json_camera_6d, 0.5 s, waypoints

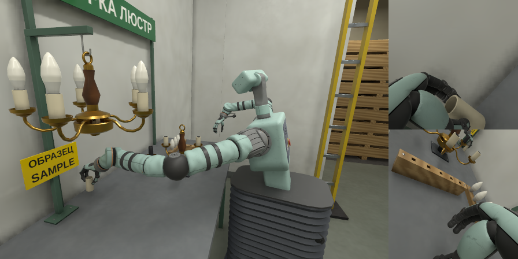R 195 13 1546, -2 97 24, -83 12 -54, 46, tips 13 10 105, 20 68 105, 5 68 106. L -462 227 861, -32 90 31, 90 39 -19, 25, tips 13 -21 104, 20 -59 105, 5 -58 105. Base. Camera 498, 2 -97 -24
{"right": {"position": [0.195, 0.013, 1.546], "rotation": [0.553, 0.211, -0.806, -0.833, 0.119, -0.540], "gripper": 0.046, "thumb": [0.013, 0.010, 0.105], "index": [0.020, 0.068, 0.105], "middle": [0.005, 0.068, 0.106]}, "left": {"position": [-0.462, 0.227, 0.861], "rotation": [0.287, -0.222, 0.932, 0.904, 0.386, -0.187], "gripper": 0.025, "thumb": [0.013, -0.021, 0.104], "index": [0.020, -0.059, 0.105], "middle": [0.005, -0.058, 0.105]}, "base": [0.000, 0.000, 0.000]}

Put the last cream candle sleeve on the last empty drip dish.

{"right": {"position": [0.195, 0.013, 1.546], "rotation": [0.553, 0.211, -0.806, -0.833, 0.119, -0.540], "gripper": 0.046, "thumb": [0.012, 0.009, 0.105], "index": [0.020, 0.068, 0.105], "middle": [0.005, 0.069, 0.106]}, "left": {"position": [-0.325, 0.108, 0.942], "rotation": [0.336, -0.228, 0.914, 0.898, 0.370, -0.238], "gripper": 0.011, "thumb": [0.014, -0.030, 0.102], "index": [0.019, -0.054, 0.104], "middle": [0.005, -0.054, 0.104]}, "base": [0.000, 0.000, 0.000]}
